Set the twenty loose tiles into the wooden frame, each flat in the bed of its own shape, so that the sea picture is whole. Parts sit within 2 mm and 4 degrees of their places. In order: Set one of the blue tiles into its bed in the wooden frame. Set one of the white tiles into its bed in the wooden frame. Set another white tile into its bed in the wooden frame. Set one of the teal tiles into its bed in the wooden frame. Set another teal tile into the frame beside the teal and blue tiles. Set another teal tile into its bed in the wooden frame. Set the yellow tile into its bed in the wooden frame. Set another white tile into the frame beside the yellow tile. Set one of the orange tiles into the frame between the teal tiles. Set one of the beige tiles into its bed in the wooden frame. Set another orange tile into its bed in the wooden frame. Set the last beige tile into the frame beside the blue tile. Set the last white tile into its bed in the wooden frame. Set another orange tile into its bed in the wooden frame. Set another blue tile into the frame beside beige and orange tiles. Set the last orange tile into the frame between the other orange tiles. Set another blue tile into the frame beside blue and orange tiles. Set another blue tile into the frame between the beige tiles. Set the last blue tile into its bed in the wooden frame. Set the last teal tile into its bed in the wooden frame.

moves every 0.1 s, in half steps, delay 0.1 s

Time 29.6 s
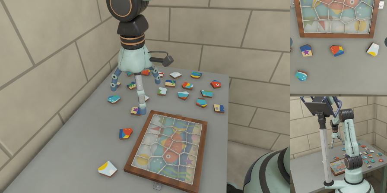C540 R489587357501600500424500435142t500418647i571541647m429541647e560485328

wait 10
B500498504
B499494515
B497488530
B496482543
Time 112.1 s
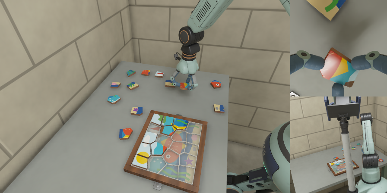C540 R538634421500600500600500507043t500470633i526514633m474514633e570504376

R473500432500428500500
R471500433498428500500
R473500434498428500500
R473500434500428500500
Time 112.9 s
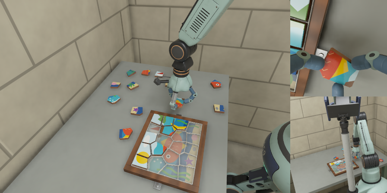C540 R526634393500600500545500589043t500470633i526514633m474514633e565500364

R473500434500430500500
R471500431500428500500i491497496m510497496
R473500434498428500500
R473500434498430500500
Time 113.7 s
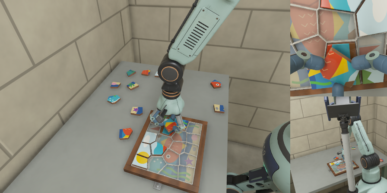C540 R514635362501600500435500576043t500470633i526514633m474514633e558500348

R479504452500448502500
R488504471500468502500
R495502486498486500500
R499500498498496500500
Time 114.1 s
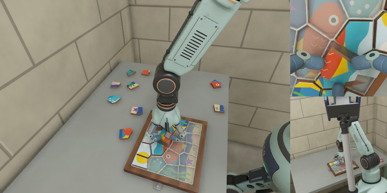C540 R510636353500600500413500550043t500470633i526514633m474514633e556501345

hold
hold
R500506500
R500512500
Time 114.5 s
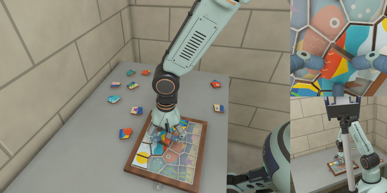C540 R509636353500600500413500549043t500470633i526514633m474514633e556501345

R500514502
R500514502
R500514500
R500510500
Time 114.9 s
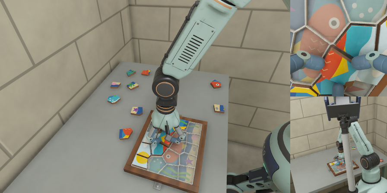C540 R509639353500600500413501550043t500470633i526514633m474514633e554503345

R500508500
R500506500t500502499i493498497m508498497
Rt500501500i497499499m503499499
Rt500499500i501501500m499501500
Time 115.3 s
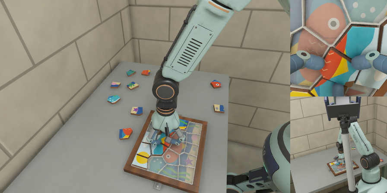C540 R509641353500600500413500550043t500469633i526513633m474514633e553504346

Rt500497500i503502500m497502500
Rt500496501i503502501m497502501
Rm497502501
R500500500i503502501
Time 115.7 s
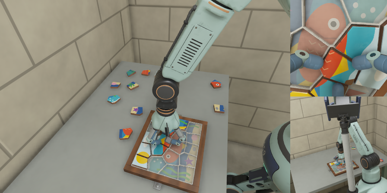C540 R509641353500600500413500550047t500466634i527514632m473514632e553504346

Ri503502502m497502502
Rm496502502
Ri503502502
hold
R500502500m497502502
R500496500
R504488501500502500500t500499501i504502503m496502503
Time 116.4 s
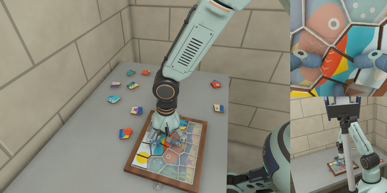C540 R509640353500600500413500550053t500465634i530516634m470516634e554503345

R514482510500510500500i502501502m498501502
R532478522500518500500t500500501i499500500m501500500
R560482541500534500500t500501500
R589488558502550500500m503499499
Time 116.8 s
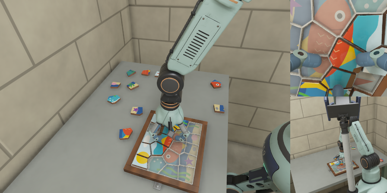C540 R517636358500600500421500562054t500465635i531517635m469517635e560499347

R601494567502556500500t500501499
R603498568500556500500
R601500567500558500500
R599502567502558499500
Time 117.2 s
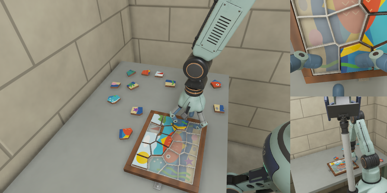C540 R536635371499600500450500586052t500466635i530517635m471517635e568494352

R601508567502556499500
R603512568502556499500
R603514570502558499500
R596516564502554499500
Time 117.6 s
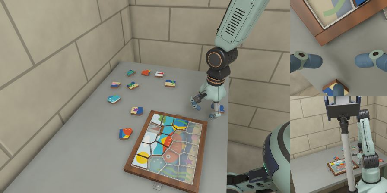C540 R561637387499600501497499600052t500466634i530517635m471517635e578492363

R575514549502540499500
R546512530502524499500
R522508513500512498500
R507504506
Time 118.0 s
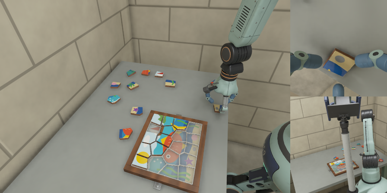C540 R572640394500600502518498598052t500466634i530517635m471517635e581494370

hold
R500500500
R500502500
R498508500500502500500
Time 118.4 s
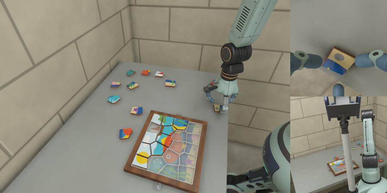C540 R572640394500600502518498598052t500466634i530517635m471517635e581494370

R498516500
R498520500500504500500
R498520500
R498514500
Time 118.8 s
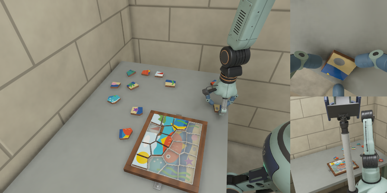C540 R572644394501600502521498598052t500466634i530517635m471517635e578497373

R500508500
R500504500
hold
hold
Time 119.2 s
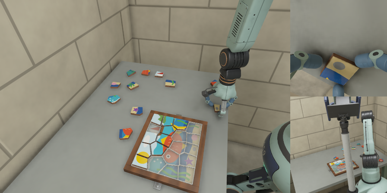C540 R572645394500600502521498598052t500466634i530517635m471517635e578498374

Rt500504498i495498497m504498497
hold
Ri496498498m504498498
Rt500502500i495497500m505497500
Ri499500500m501500500
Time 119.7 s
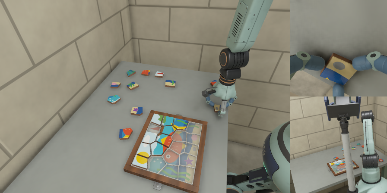C540 R572645394500600502521498598044t500470633i526515633m474514633e578498374

Ri500501500
Rt500498501i497499499m503499499
Rt500500499i494497498m506497498
Rt500502499i491495496m508496496
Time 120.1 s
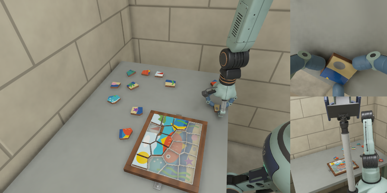C540 R572645394500600502521498598044t500470633i526514633m474514633e578498374

Rt500503498m509496496
hold
hold
Rt500501500
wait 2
R500488500
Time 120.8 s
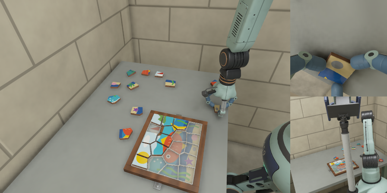C540 R572645394500600502521498598041t500472632i526512633m474512633e578498374

R500474498
R496462493500490500500
R489460485500476500500
R478468472500456500500
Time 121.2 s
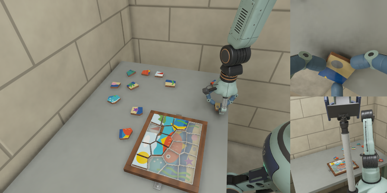C540 R571639393500600502515498599041t500472632i526512633m474512633e582492367

R470480462500438500500
R467490457500430500500
R465496457500428500500i491499496
R465500455498428500500
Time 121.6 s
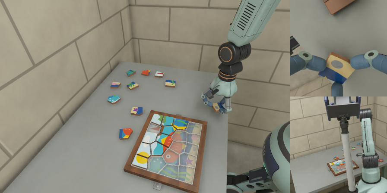C540 R565635385499600502469498595041t500472632i526512633m474512633e580490360

R465500455498428500500
R465500457500428500500
R465498457500430500500
R465498455498430500500
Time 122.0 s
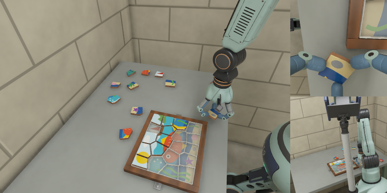C540 R557635375499600502424498564041t500472632i526512633m474512633e577490355

R465500455498428500500
R465500457500428500500
R465498457500428500500
R465498455500428500500i490499496
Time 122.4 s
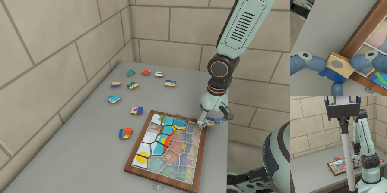C540 R550635366499600501401499515041t500472632i526512633m474512633e574490350

R465500455499428498500
R465502455499430498500
R465502457500430500500
R467502455500428500500
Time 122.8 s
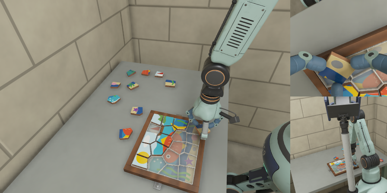C540 R542635356500600500408500461041t500472632i526512633m474512633e571491346

R467504455500430500500
R465506455500428500500
R467506457500432500500
R475504467498448500500
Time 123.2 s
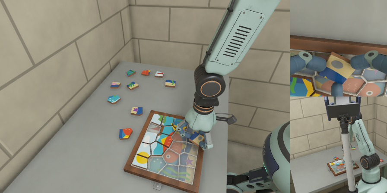C540 R536636348500600501436501423041t500472632i526512633m474512633e568492342

R484504482498468500500
R494502492500486500500
hold
hold
